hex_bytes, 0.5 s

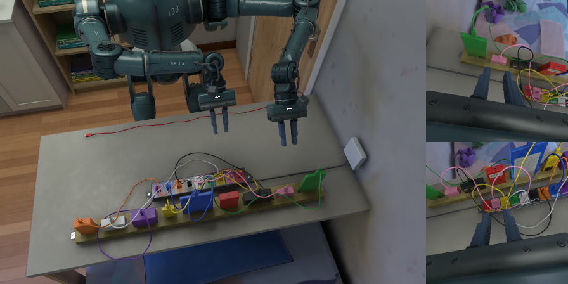R 25 855 587, 13 74 -66, -98 1 -18, 23. L 236 852 540, 13 73 -67, -98 -1 -20, 23. Base. Camera 1052, 0 85 53, 100 0 0

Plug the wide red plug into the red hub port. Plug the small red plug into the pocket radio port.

7FB7F87FE800800800CA2800800800800800800C9D7D75128D5
